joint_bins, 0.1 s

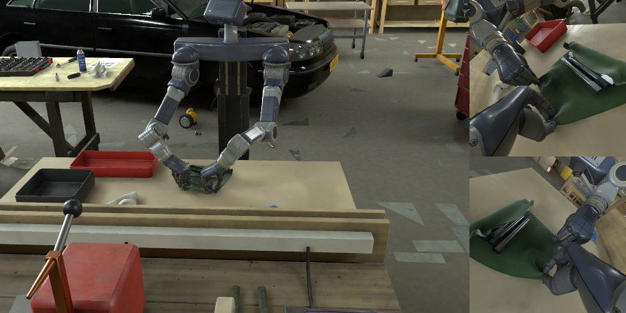R joints 34 45 -42 69 65 -92 -70, 531 -176 842, 1 0 -100, 15 99 0, 0, tips 14 41 122, 16 55 123, 7 45 62, -10 43 56, -22 42 51. L joints -13 52 -10 46 44 -89 -77, 550 -51 835, 1 0 -100, 15 99 0, 7, tips 15 -32 124, 24 -55 125, 6 -53 125, -10 -40 66, -21 -39 59. Torso joints 563. Base. Camera 2168 138 1744, -90 -5 -43, -5 100 -1

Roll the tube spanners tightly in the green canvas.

128 128 128 128 128 128 128 0 128 128 128 128 128 128 128 128 128 128 128 128 128 128 128 128 128 128 128 128 128 128 0 128 127 128 128 129 128 128 129 128 128 128 128 128 128 128 128 128 128 128
